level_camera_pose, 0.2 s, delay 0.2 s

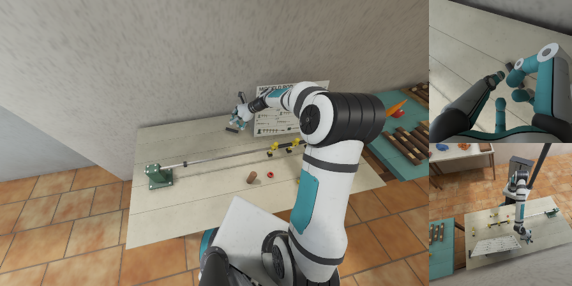R 106 632 577, -56 80 22, 74 60 -30, 20, tips 0 0 147, 25 -8 108, 16 22 108, -16 22 109, -26 -8 108. Base. Camera 1563, 0 84 55, 100 0 0
R527658394444580522574560470020t500500500i500500500m500500500r500500500l500500500 B500500500

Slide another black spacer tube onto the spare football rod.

R526658394444580522574560470046t500463509i527491528m510515526r489514526l474491528
